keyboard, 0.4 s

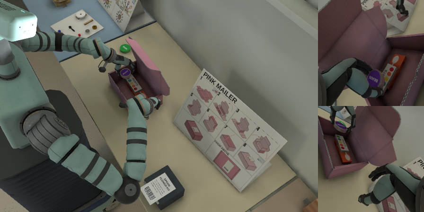R -28 1083 695, 1 100 1, 55 -2 84, 50, tips 13 8 105, 18 71 105, 4 70 105. L -152 1097 921, 3 100 1, -97 3 -25, 43, tips 13 -10 105, 18 -67 105, 3 -65 105. Base. Camera 1207, 0 83 56, 100 0 0

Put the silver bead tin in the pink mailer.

R> s1 L> d50 f10 s61 q2 x15
